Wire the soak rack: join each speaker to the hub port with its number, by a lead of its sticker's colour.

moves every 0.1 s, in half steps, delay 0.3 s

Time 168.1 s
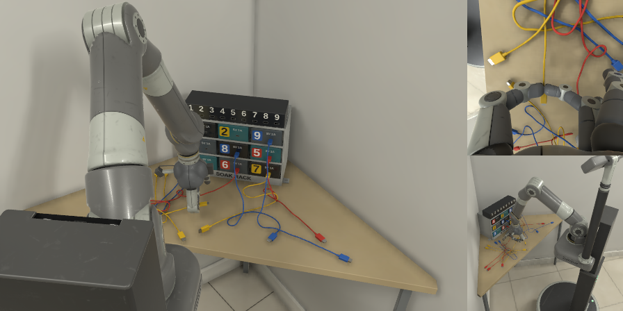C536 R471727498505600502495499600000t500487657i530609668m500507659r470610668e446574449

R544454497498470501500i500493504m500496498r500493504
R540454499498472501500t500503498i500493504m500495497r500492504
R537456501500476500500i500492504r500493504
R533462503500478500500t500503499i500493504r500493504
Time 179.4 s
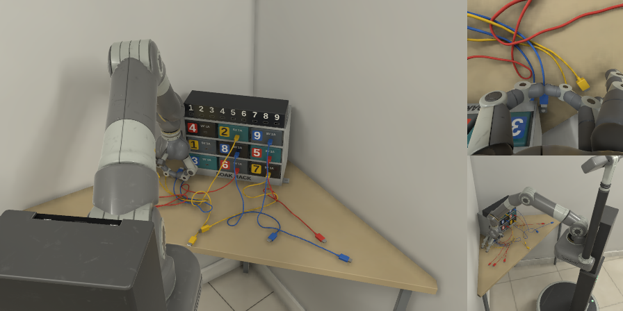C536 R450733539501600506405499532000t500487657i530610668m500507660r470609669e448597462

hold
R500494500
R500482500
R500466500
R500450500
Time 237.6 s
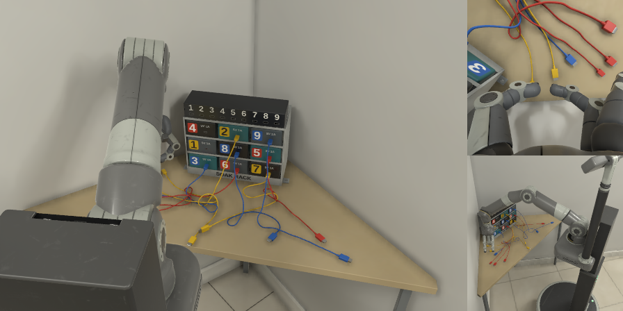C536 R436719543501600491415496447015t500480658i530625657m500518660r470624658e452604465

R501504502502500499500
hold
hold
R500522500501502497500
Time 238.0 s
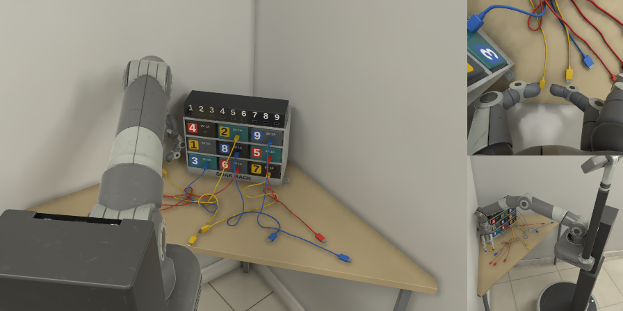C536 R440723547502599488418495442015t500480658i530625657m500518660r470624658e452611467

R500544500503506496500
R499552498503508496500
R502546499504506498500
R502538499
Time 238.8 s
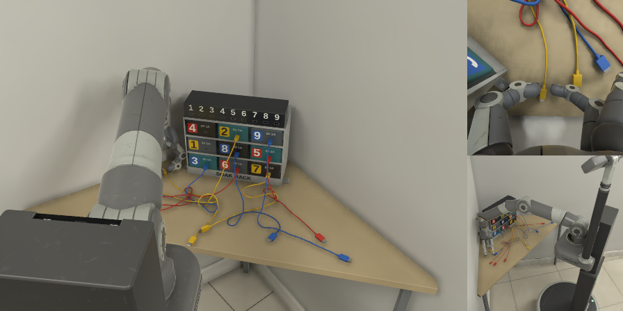C536 R440735547504599491415499447015t500480658i530625657m500518660r470624658e451617468

hold
hold
R498502501501500502500t500504501m500496501
R499504503504500503500
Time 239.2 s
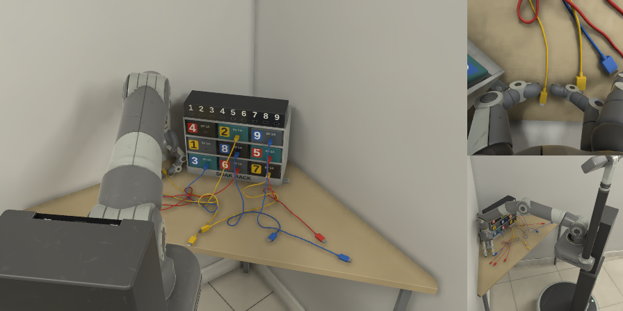C536 R440737547505600491416499446015t500480657i530625657m500518660r470624658e450619469

R499504503m500496501
Rt500503500m500495500
Rt500503500m500495500
Rt500503500m500495500
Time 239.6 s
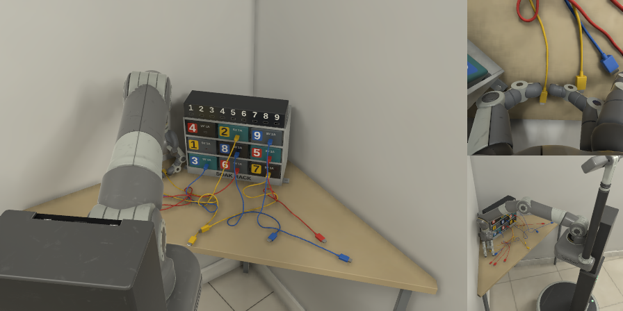C536 R440737547504600493416499446009t500483658i530625657m500515660r470624658e451618469

Rt500503500m500495500
R499502498t500503500
R499498498t500503501m500500501
R500492500t500500499m500498499r500500499
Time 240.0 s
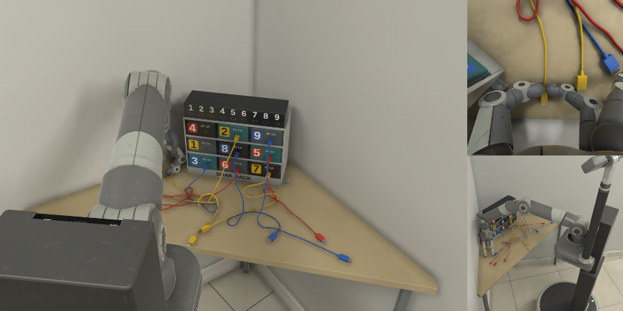C536 R440737547504600493416499446000t500486657i530625657m500510660r470624658e451618469

R500480500t500501498i500496504m500496497r500497503
R502470499t500501499i500493506m500496498r500495504
R502466499i500493506r500496503
R500466500
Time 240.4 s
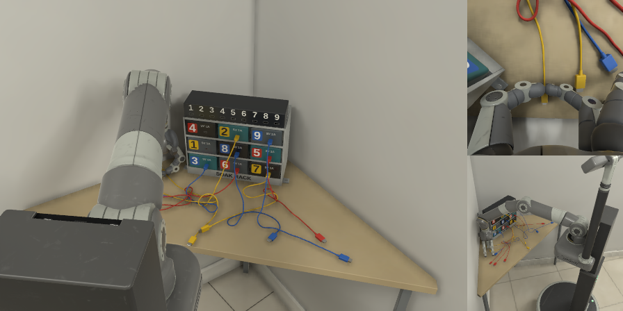C536 R439735547504600493416499446000t500487657i530624657m500508660r470621660e451616468

R500480500r500496503
Ri500501499r500495504
Ri500501499r500495504
hold
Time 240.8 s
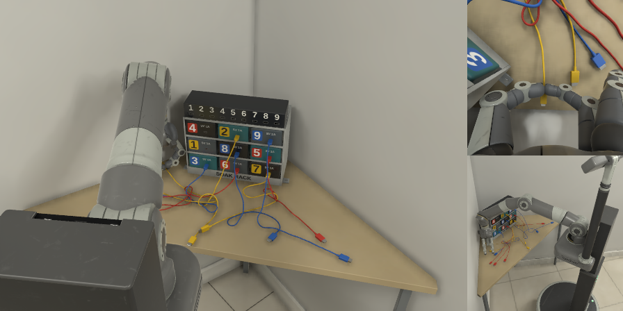C536 R440729547504600493416499446000t500487657i530616665m500507660r470617663e451611467

R499498498500502500500t500503499m500495498r500499500
R494486494501504502500t500507497m500489494
R488472486503508501500t500507496i500502498m500488493r500499500
R478462467505518502500t500508495m500487492r500496502
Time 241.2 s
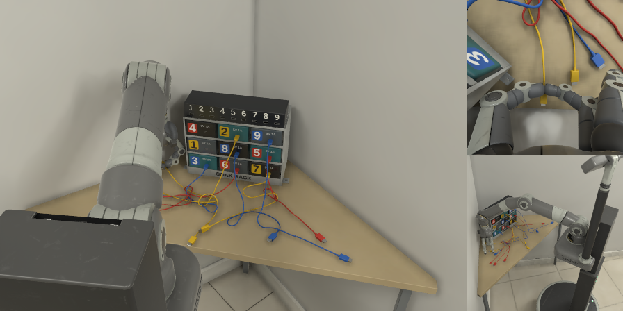C536 R440729547504600493415499447000t500487658i530613667m500507660r470612667e451611467

R472458447508530502500t500508495i500502498r500496503
R498448440513544502500t500509495m500486491
R532438442514554501500m500485491
R568438453512556501500t500510494i500506496m500484490e514406445
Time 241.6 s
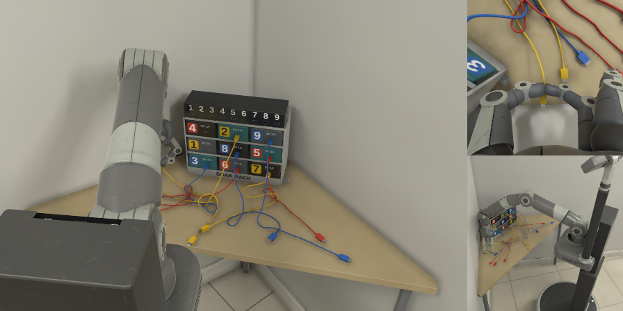C536 R435722540501600497409500459000t500488658i530610669m500507660r470609668e451597463

R592448464509552500500r500500499e518428452
R608474472508546498500t500511494m500483489
R610496477510538497500t500511493m500482488r500501499
R598512493507526496500
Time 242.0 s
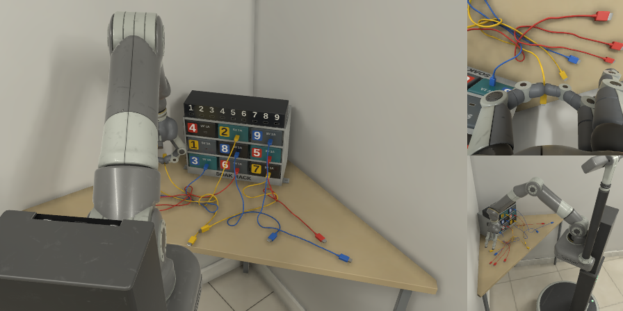C536 R445710531501600506400502494000t500488658i530611669m500507660r470608670e453579453

R578518510505516497500t500512492m500480487
R549514524504508498500i500501499m500480486r500499501
R525508525502504499500
R509500518t500514491m500478485r500498501
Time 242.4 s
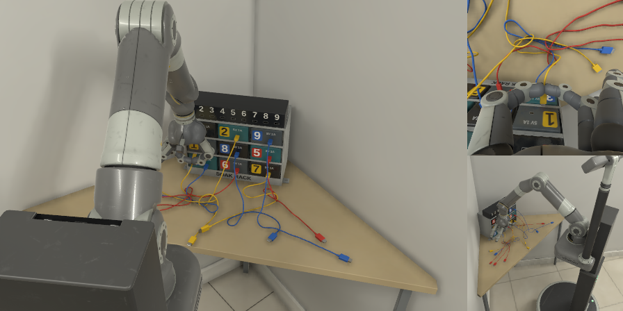C536 R469710529505599512402503521000t500488658i530614666m500507660r470609669e460574449

hold
Ri500502498m500477484r500498501
Rt500515490i500502498m500476483r500498501
R498500501
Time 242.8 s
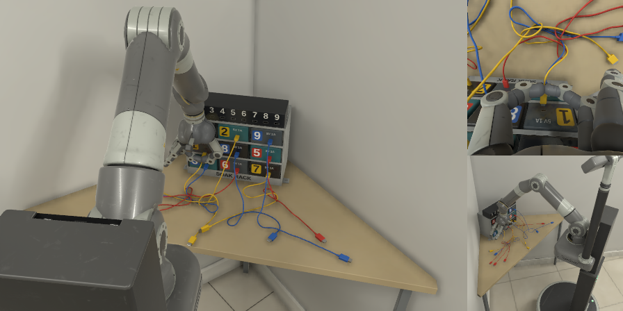C536 R473711532506599513403503523000t500488658i530612668m500507661r470607670e462576451

R500502504502496504500t500516489i500504497m500475481r500498501
R503502510503494510500
R504500512502496508500t500517488i500505497m500474480r500498501
R504500512
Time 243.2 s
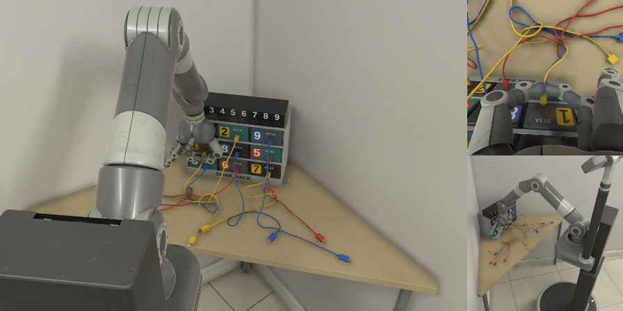C536 R472711533505599513402502521000t500488658i530608670m500507661r470605671e463576451

R498500510t500518488i500503498m500472479r500498502
R500500509
R504500507t500519487i500499500m500471478r500498502
R503498505500498500500t500519486m500470476r500497501
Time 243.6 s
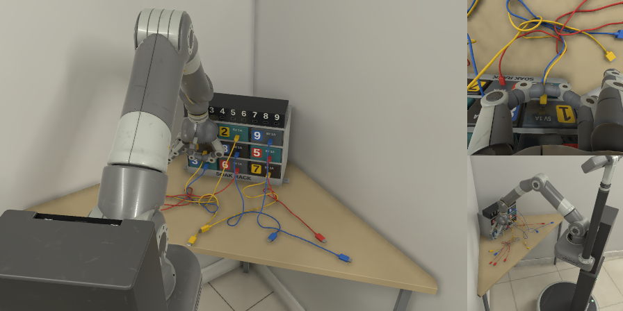C536 R473712535501599514402499520000t500488658i530612667m500507661r470604672e466578452

R500494504502496499500t500518487m500472478r500498501
R499490503504494500500t500516489i500496503m500475481
R499486503504494500500t500514491i500494503m500478485r500502499
R502484504503494501500t500512492i500496502m500481487r500504498
